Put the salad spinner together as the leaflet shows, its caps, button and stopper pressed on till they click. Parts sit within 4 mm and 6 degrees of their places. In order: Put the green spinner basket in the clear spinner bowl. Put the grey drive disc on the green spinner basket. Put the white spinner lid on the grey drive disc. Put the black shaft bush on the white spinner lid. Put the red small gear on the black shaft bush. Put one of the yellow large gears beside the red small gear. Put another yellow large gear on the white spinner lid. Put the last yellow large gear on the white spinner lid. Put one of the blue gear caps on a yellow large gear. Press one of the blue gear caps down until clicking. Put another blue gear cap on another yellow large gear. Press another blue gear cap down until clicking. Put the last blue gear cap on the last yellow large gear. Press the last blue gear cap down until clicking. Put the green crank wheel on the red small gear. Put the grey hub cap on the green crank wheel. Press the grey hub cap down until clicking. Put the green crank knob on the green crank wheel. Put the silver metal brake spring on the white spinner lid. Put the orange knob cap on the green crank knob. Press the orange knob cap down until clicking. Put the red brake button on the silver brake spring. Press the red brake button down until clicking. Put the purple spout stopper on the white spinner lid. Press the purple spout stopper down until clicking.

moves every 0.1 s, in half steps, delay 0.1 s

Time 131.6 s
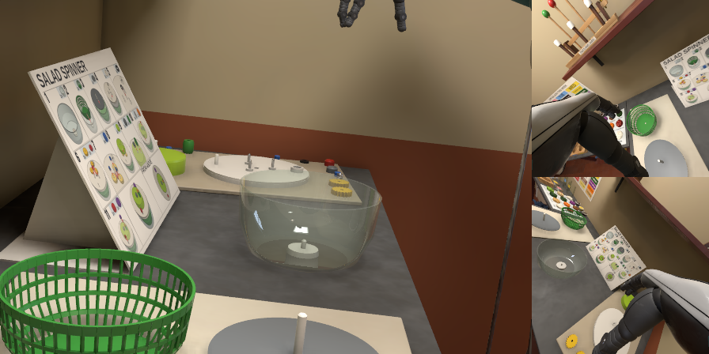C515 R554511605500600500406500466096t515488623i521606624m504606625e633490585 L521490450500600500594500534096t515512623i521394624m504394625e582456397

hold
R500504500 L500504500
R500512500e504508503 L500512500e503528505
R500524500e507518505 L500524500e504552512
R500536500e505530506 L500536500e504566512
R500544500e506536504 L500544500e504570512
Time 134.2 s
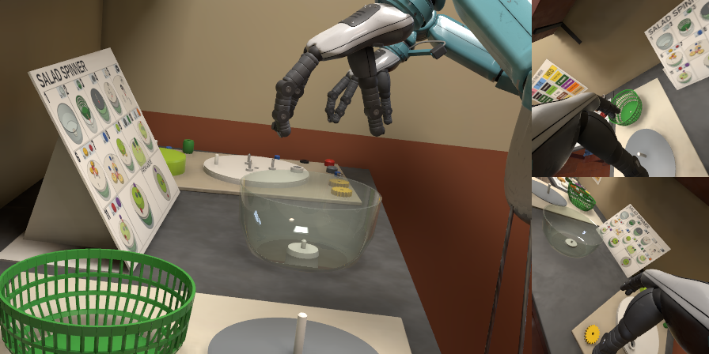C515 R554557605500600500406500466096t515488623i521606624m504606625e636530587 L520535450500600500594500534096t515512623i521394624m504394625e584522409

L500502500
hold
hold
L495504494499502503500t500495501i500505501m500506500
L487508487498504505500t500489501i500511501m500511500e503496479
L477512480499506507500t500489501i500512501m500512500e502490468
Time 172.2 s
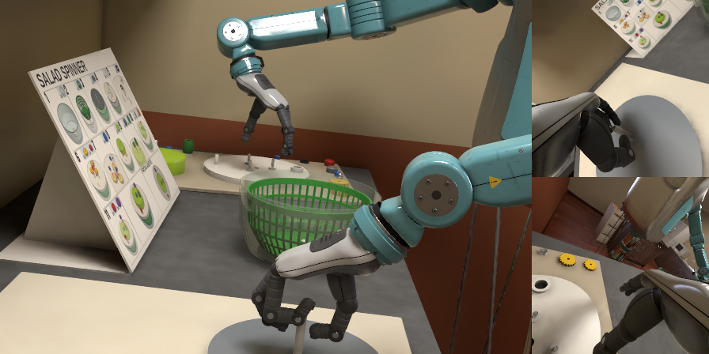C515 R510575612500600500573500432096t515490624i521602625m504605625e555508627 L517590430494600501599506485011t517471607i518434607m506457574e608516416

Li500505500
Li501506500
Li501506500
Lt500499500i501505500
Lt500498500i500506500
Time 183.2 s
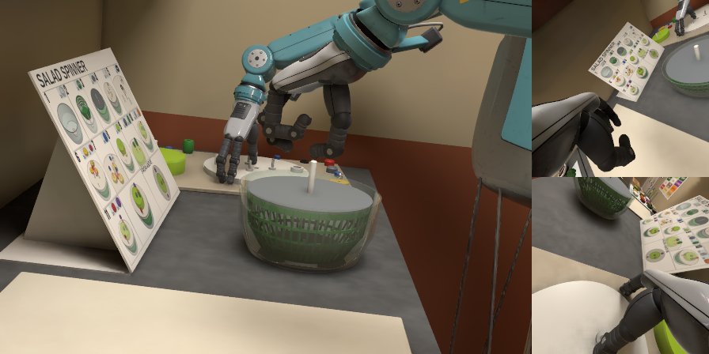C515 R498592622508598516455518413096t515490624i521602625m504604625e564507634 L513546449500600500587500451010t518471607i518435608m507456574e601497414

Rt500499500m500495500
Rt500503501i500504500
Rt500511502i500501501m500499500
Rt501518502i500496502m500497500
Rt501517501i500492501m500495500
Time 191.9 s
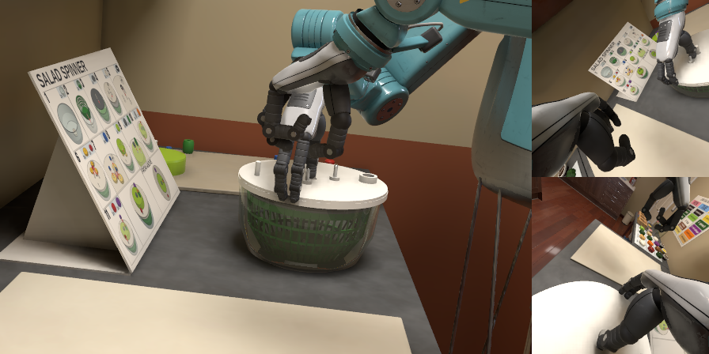C515 R520567507508599513464515408079t515500625i521594626m504595625e555541581 L513546449500600500587500451010t518471607i518435608m507456574e601497414

R500510500
R500510500
R502508499
hold
hold
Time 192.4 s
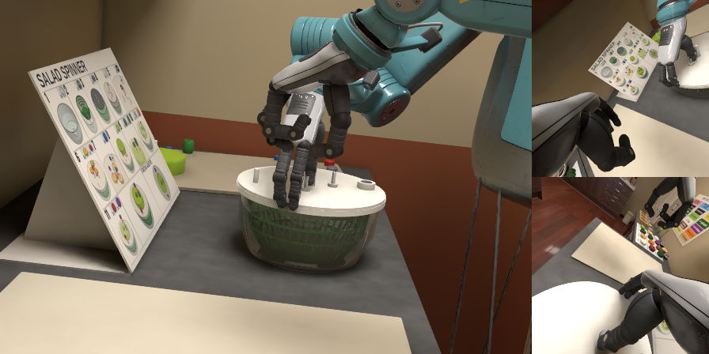C515 R520569507508599513464515408079t514500625i521594626m504595625e556542582 L513546449500600500587500451010t518471607i518435608m507456574e601497414

hold
R500502500499500498500t501510501i500495500m500494500
R500504500t500503500i500498500m500498500
Rt500499500i500501500m500501500
Rt500499500i500501500m500501500
Rt500499500i500502500m500502500
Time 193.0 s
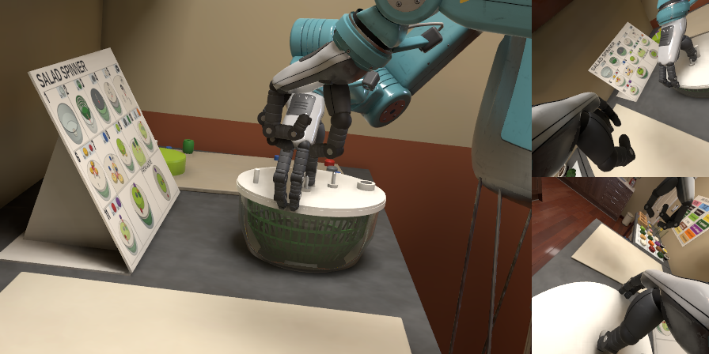C515 R520569507509599512465514408083t514498624i521595626m504596625e556542582 L513545449500600500587500451010t518471607i518435608m507456574e601497414

R500500500t500498500i500502500m500503500
R500492500t500494500i500506499m500507500
R500482500t501494499i500506499
R500470500
R498460501t501498500
R498450501
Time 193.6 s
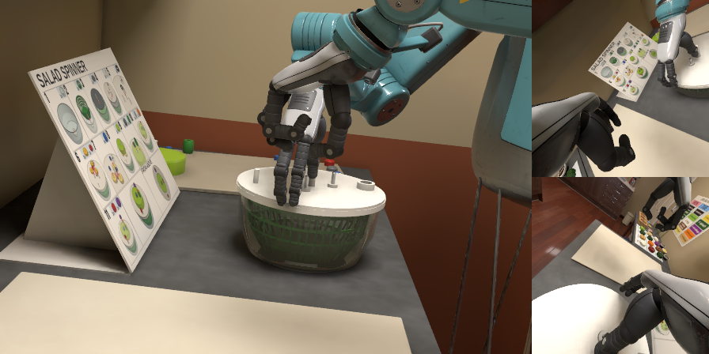C515 R520566507509599512465514408096t514492624i521602625m504603625e555541582 L513546449500600500587500451010t518471607i518435608m507456574e601497414

R500450500
R500468500
hold
hold
hold
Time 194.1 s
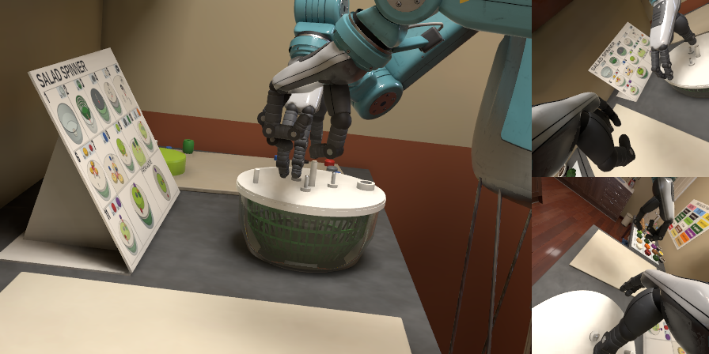C515 R520557507509599512465514408096t515491624i521603625m504603625e552538580 L513546449500600500587500451010t518471607i518435608m507456574e601497414

Ri500501500m500499500
Rt501499500i499501500m500485499
Rt500498499i496502499m501455484
Rt500497499i495502499m502447464
Rm502460453
Ri498502499m502483465
hold
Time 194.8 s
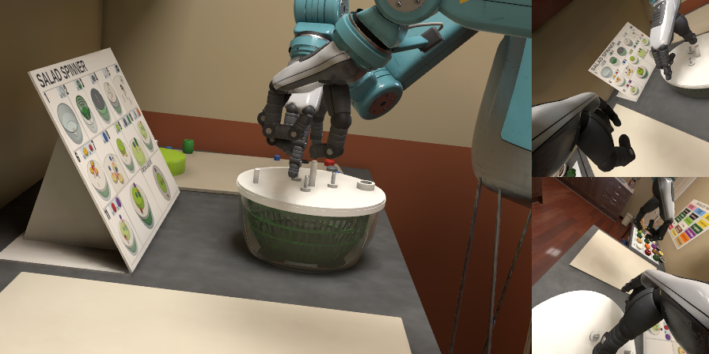C515 R520557507509599512465514408073t515488623i516605624m505548591e552538580 L513546449500600500587500451010t518471607i518435608m507456574e601497414

hold
hold
hold
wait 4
R503488514501510502500t500509502i499490502
R503478532501520502500t500515501i499484501
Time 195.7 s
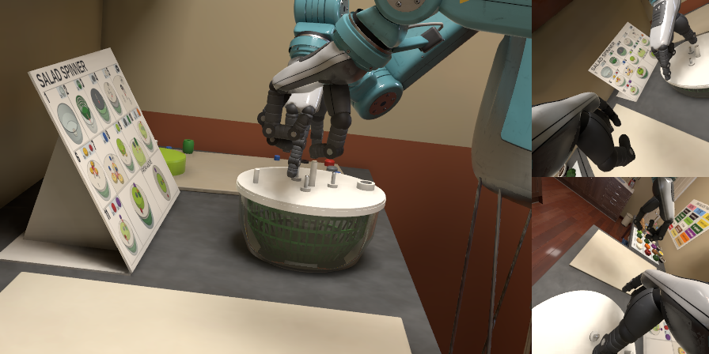C515 R520557507509599512464515408072t515488623i516605624m506544575e552539580 L513546449500600500587500451010t518471607i518435608m507456574e601497414

R506482562501524502500t501515499i500484497
R508492588499526503500t500511495i500488491e532510569
R510500605499528503500t500509489i501489484e545510585
R510504609501528502500t500511484i501489486e550504591
R510508609501528502500t501510487i501490492
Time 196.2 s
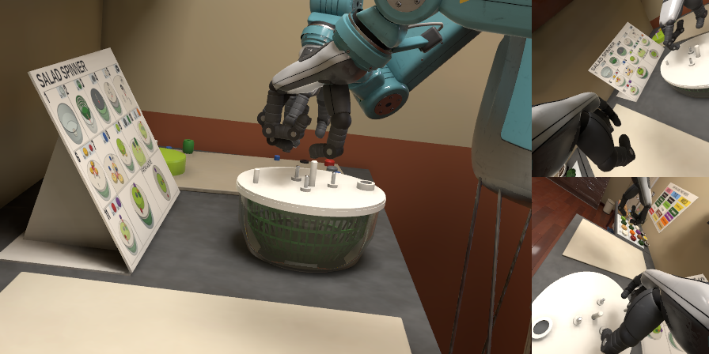C515 R522554527509599509443513419038t515509617i516580613m506544575e558540594 L513546449500600500587500451010t518471607i518435608m507456574e601497414

R510510609501530502500t501512492i501495497
R510510609502530504500t501507497i501496499
R512510608502530504500i500497500e578488575
R512512608501530502500t500502500e587490562
R511514611501532502500e592492550
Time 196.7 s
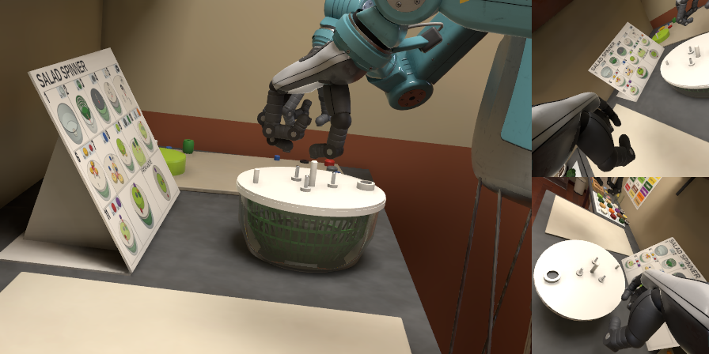C515 R524557555509599507423511437021t517522606i517571608m506544575e575538617 L513546449500600500587500451010t518471607i518435608m507456574e601497414

R511514611501532502500t499498500i500499500
R510516609502532504500t500502499i501496498m500500498
R510516609502532504500t500501500i500500499m500500499
R510516609504532503500i500501500
R512516608501534502500m500500501
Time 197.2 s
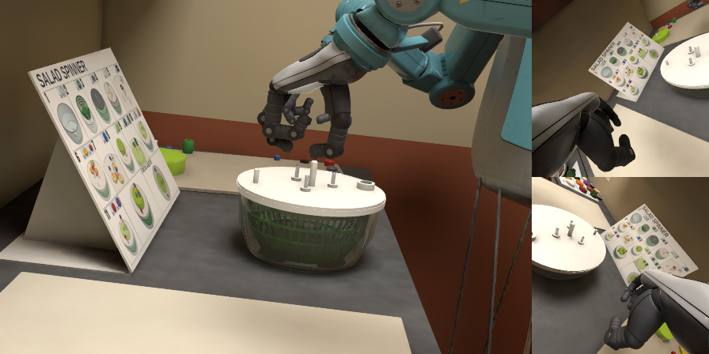C515 R527560581508600504410509458018t516523606i517568607m506544573e600536626 L513546449500600500587500451010t518471607i518435608m507456574e601497414

R512516608501534502500
R511518611501532502500
R510518609502532504500
R512520608502532504500
R511520606502532504500
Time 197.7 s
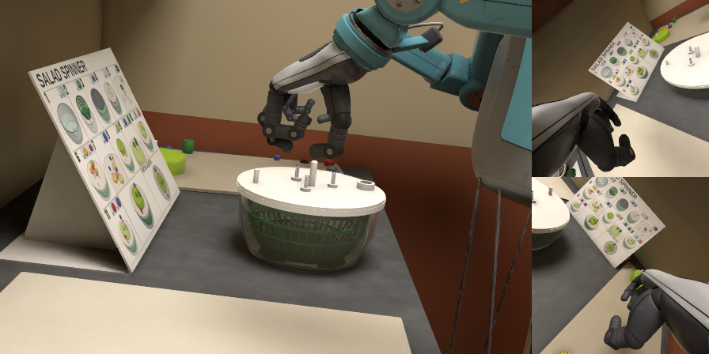C515 R530565612506600502401507490019t516523607i517570607m506544574e617536625 L513546449500600500587500451010t518471607i518435608m507456574e601497414

R511520606502532504500
R511522606501532502500
R511522606501532502500
R509524607502532504500
R511526606502530504500
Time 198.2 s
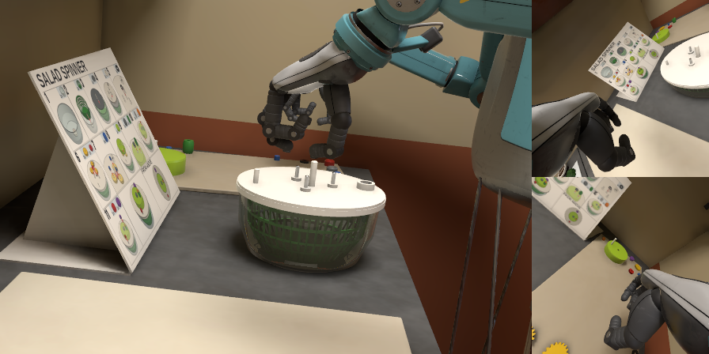C515 R533570640505600501402504518019t516523607i517570607m506544574e623536623 L513546449500600500587500451010t518471607i518435608m507456574e601497414

R511530606502530504500
R510532605501528502500
R510536600501528502500
R507542590502528504500
R507546577502528504500
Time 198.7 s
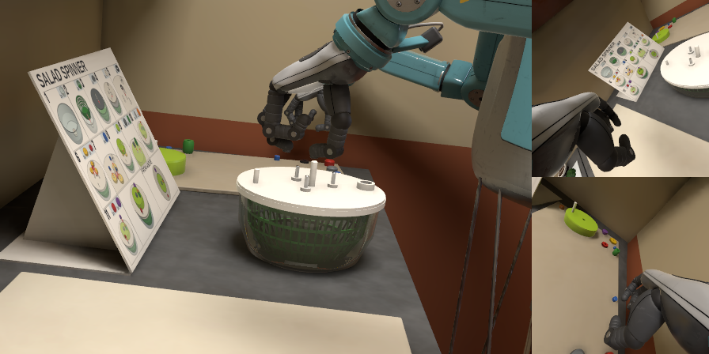C515 R535579667502600499410502543019t516523607i517570607m506544574e620536624 L513545449500600500587500451010t518471607i518435608m507456574e601497414

R504544552502526504500
R501536529501524502500
R500522509503514501500
hold
hold
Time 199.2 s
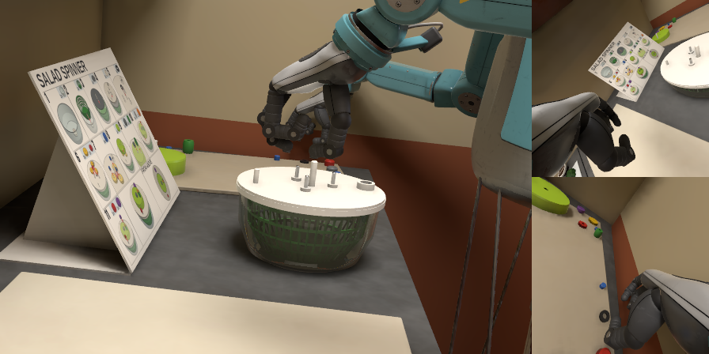C515 R536587677500600500419501559019t516523607i517570607m506544574e615539623 L513546449500600500587500451010t518471607i518435608m507456574e601497414

R500500500500500500500
hold
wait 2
R498522501
R498544501
R500552500
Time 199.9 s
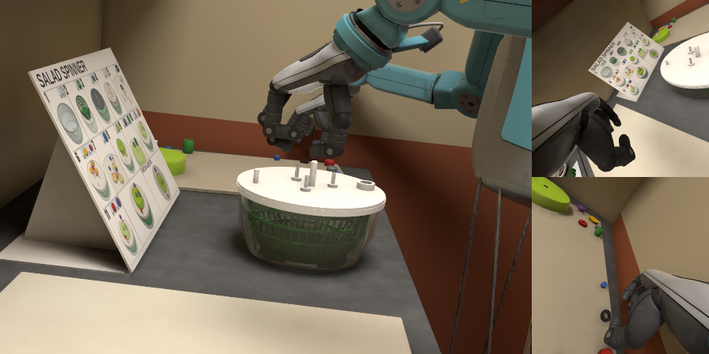C515 R536590677500600500419500559019t516523607i517570607m506544574e615539622 L513545449500600500587500451010t518471607i518435608m507456574e601497414

R502544499
R502534499
R500524500
R500512500
R500504500
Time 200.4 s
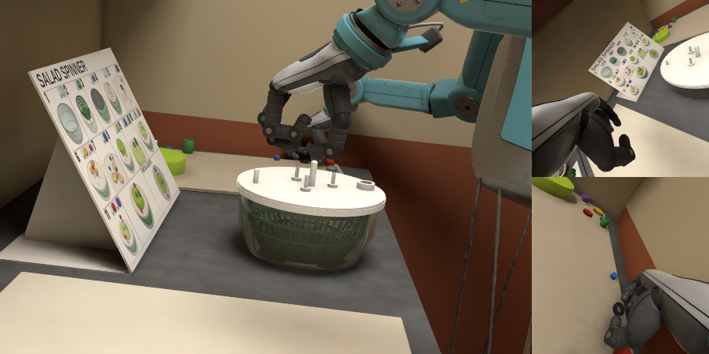C515 R536600677500600500419500559019t516523607i517570607m506544574e612541620 L513546449500600500587500451010t518471607i518435608m507456574e601497414

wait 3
Rt501503500i500498501
Rt501505500i500495501
hold
Ri501495500
Rt500502500i501495500
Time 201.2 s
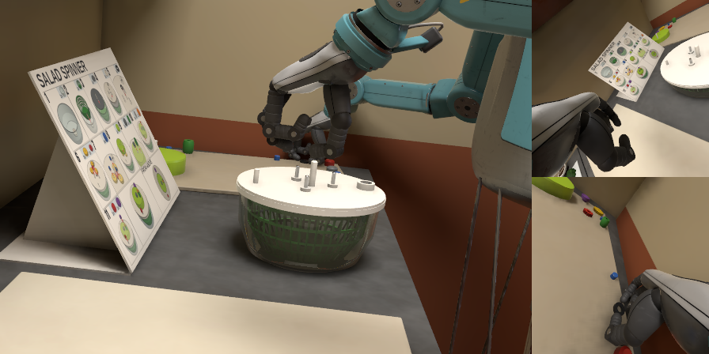C515 R536599677500600500419500559012t517528607i517566608m506544574e612541620 L513546449500600500587500451010t518471607i518435608m507456574e601497414

Ri500495500
Rt500502500i500495500
Rt500499500i500499500
Rt500501499i500499499m500500498
Rm500500497
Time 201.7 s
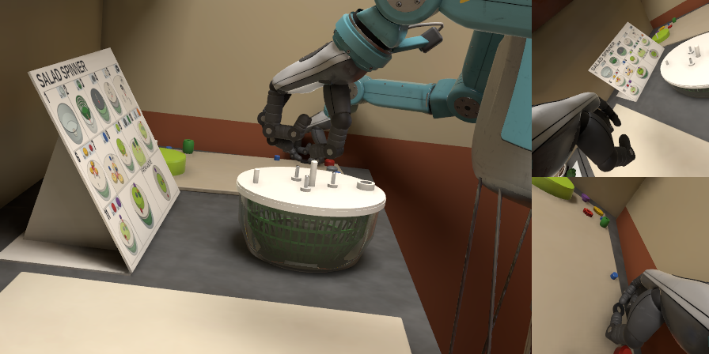C515 R536600677500600500419500559009t517528607i518562608m506544574e612541620 L513546449500600500587500451010t518471607i518435608m507456574e601497414

Rt500503499i500497499m500500497
Rm500500497
Rm500500497
Rm500500497
hold
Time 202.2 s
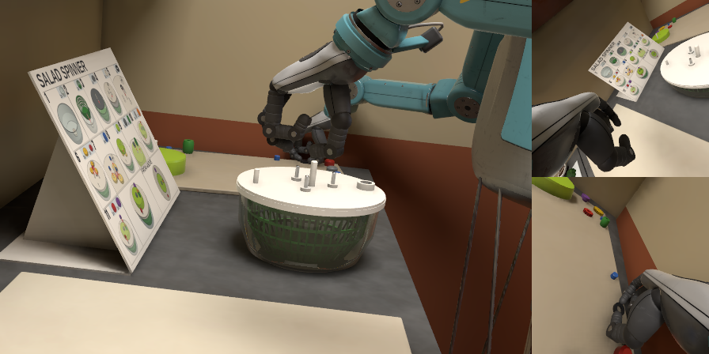C515 R536600677500600500419500559008t517530606i518562608m507544570e612541620 L513546449500600500587500451010t518471607i518435608m507456574e601497414

hold
R496490497
R493480490
R487470473
R479468454
R470464435498492501500
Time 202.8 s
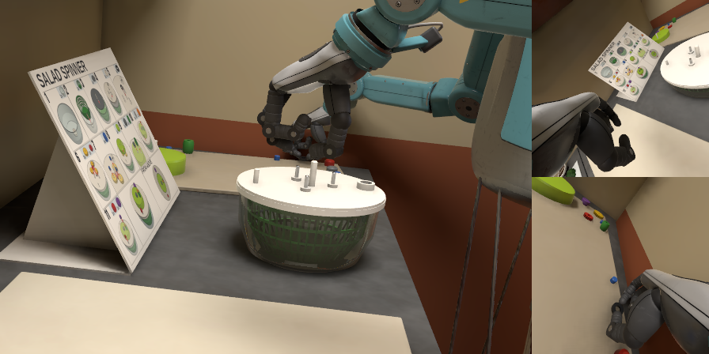C515 R535596674500600500419500559008t517530607i518562608m507544568e613541620 L513546449500600500587500451010t518471607i518435608m507456574e601497414

R465460417498482501500
R464460406500476500500
R467462403500474500500
R470464403498472501500
R471466403498472501500
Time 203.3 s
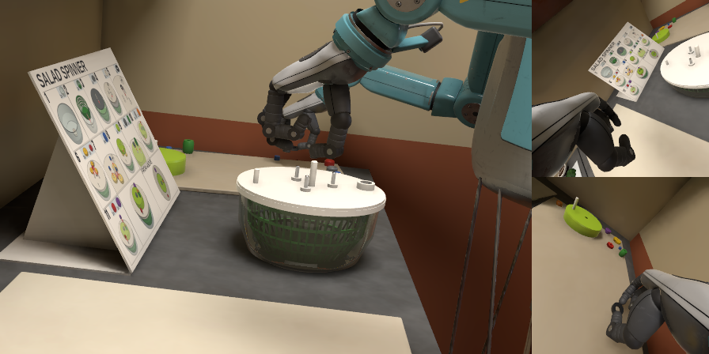C515 R527587656500600500412500548008t517530607i518562608m507544568e615543616 L513545449500600500587500451010t518471607i518435608m507456574e601497414

R473466402500472500500
R477466400499472498500
R478466399497470499500
R480466398498470501500
R483466399498470501500
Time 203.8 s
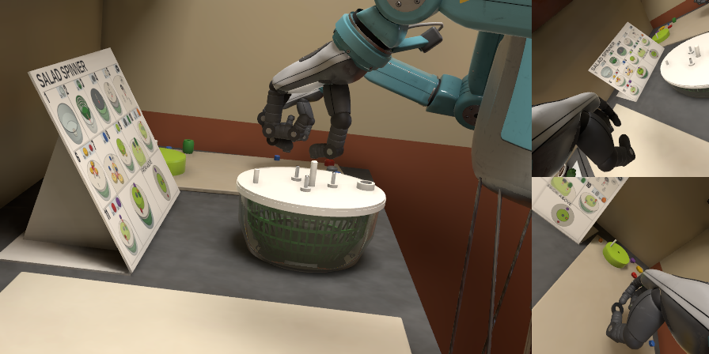C515 R520578630500600500403500525008t517530607i518562608m507544568e614544616 L513546449500600500587500451010t518471607i518435608m507456574e601497414

R485468398500470500500e473506496
R486470397499470498500
R488470396497468499500
R491470397498468501500
R495470397500468500500
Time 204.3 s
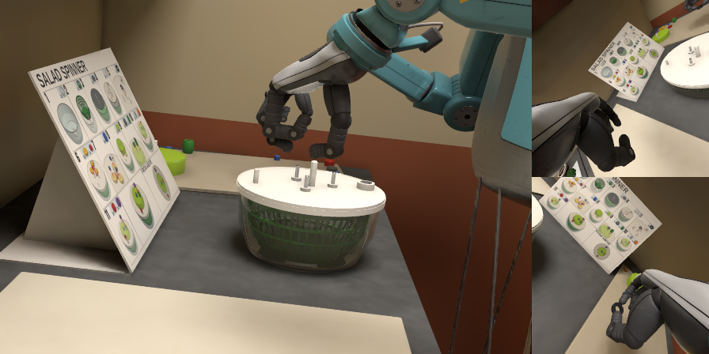C515 R516569600500600500400500495008t517530607i518562608m507544568e606545616 L513546449500600500587500451010t518471607i518435608m507456574e601497414

R497470396500470500500
R499472395497470499500
R501474394497470499500
R503474395498468501500
R508476395500470500500
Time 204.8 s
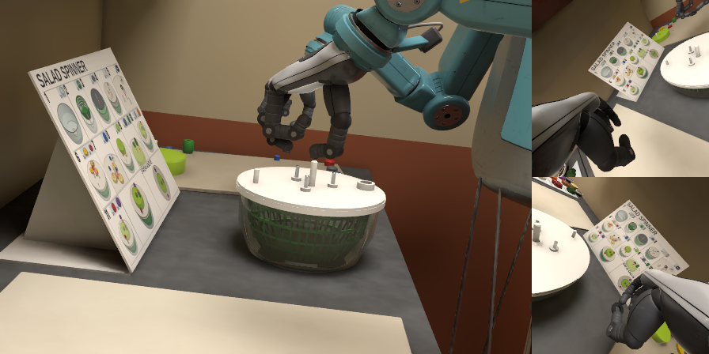C515 R516561573500600500405500468008t517530607i518562608m507544568e594546614 L513546449500600500587500451010t518471607i518435608m507456574e601497414

R510478394499470498500
R512480394497470499500
R514484394498470501500e447510448
R520490394498472501500e454512440
R522496397500474500500e461510441
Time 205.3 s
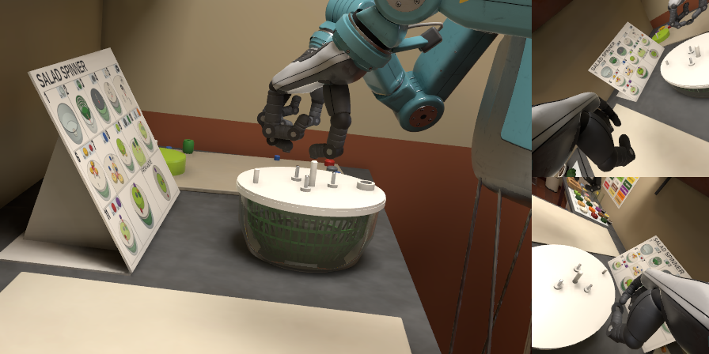C515 R518556546500600500418500443008t517530607i518562608m507544568e578547605 L513546449500600500587500451010t518471607i518435608m507456574e601497414

R523504412499474498500
R520514432499474498500
R514524457497474499500
R509524478498478501500
R504516494498486501500
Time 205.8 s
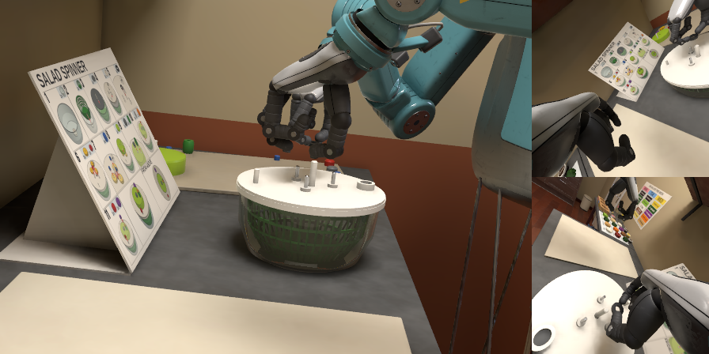C515 R524558525500600500433501426008t517530607i518562608m507544568e572548594 L513546449500600500587500451010t518471607i518435608m507456574e601497414

hold
R500502500
hold
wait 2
R500502500
R500504500
